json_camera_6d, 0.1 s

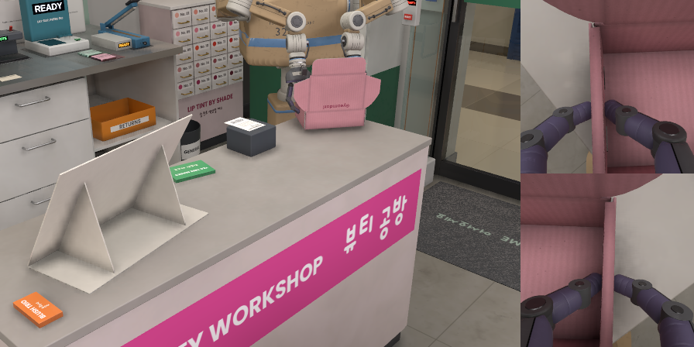R 143 -224 2221, 7 100 0, -98 7 -16, 5, tips 0 -11 145, 0 10 145. L 343 -237 2256, 6 100 0, -98 6 -17, 5, tips 0 4 145, 0 -18 144. Base. Camera 775, 0 -91 -41
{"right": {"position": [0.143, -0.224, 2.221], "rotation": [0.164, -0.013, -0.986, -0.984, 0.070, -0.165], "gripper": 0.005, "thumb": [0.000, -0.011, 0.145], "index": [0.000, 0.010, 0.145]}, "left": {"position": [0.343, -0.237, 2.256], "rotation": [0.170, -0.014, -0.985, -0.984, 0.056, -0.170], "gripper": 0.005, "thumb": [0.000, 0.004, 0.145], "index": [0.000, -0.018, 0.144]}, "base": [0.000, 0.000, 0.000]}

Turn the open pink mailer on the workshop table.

{"right": {"position": [0.144, -0.224, 2.220], "rotation": [0.164, -0.014, -0.986, -0.984, 0.068, -0.165], "gripper": 0.000, "thumb": [0.000, -0.001, 0.141], "index": [0.000, -0.001, 0.140]}, "left": {"position": [0.346, -0.237, 2.256], "rotation": [0.171, -0.013, -0.985, -0.984, 0.057, -0.171], "gripper": 0.000, "thumb": [0.000, -0.005, 0.141], "index": [0.000, -0.009, 0.141]}, "base": [0.004, -0.052, 0.091]}
